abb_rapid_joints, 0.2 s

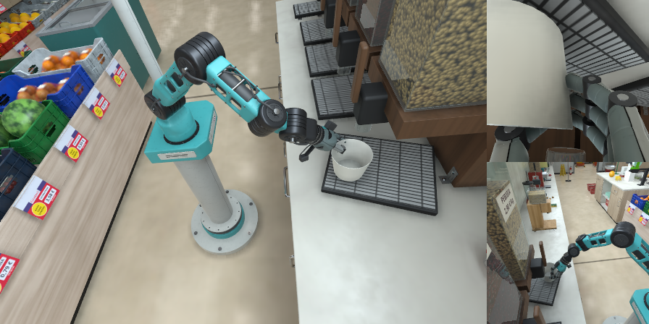R joints 36 47 85 -37 16 -134, 634 -230 986, 65 24 -72, -45 89 -10, 0, tips 0 -7 121, 19 4 123, 0 6 123, -19 4 122. Camera 467 -782 1629, -17 62 -77, 98 5 -18
MoveAbsJ [36.3,46.7,85.4,-37.1,16.3,-134.4], vmax, fine, tool0;
g_MoveTo 0.0;
Set_thumb [0.0,-6.8,120.7];
Set_index [19.3,4.4,122.5];
Set_middle [0.0,6.3,122.8];
Set_ring [-19.3,3.8,122.3];

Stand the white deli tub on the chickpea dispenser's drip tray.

MoveAbsJ [32.0,47.7,83.8,-35.2,15.5,-131.8], vmax, fine, tool0;
Set_thumb [0.0,3.6,115.3];
Set_index [19.3,-1.2,120.2];
Set_middle [0.0,-2.5,118.9];
Set_ring [-19.3,-0.4,120.2];
